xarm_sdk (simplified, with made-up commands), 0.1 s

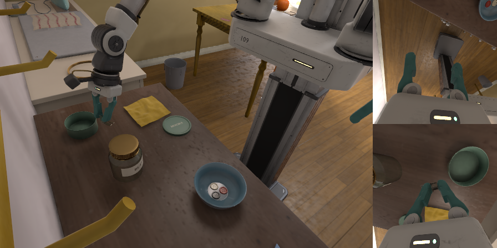R 620 -197 81, 30 11 -95, 34 -94 0, 11. L 334 313 246, 0 0 -100, 0 -100 0, 72. Camera 788 289 479, -54 -53 -66, -75 66 8
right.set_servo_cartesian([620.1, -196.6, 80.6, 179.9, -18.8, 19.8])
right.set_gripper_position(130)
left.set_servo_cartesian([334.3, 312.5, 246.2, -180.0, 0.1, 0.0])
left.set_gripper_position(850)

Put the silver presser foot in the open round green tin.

right.set_servo_cartesian([640.8, -247.4, 78.4, 179.8, -19.8, 14.4])
right.set_gripper_position(3)
left.set_servo_cartesian([334.2, 312.6, 246.1, -180.0, 0.0, 0.0])
